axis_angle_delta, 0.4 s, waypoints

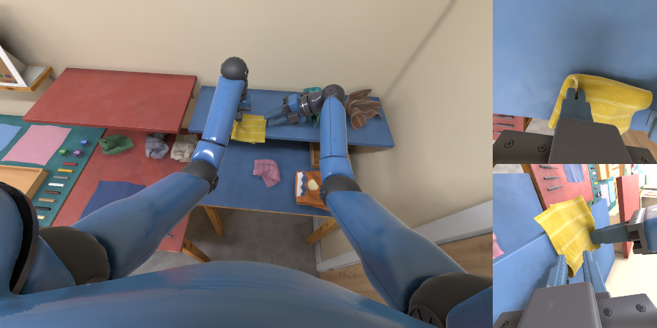R 651 -19 1174, -1 85 -53, 8 53 84, 24. L 661 97 1159, 16 -1 -99, -2 -100 0, 2. Base. Camera 98 7 1754, 51 6 -86, 11 -99 0

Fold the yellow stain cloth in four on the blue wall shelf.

right position: -0.2 -1.8 0.1; rotation: 0.86 0.11 0.50 0.7; gripper: 2.5
left position: 0.0 0.0 0.0; gripper: 0.0
base: 0.1 0.0 0.0
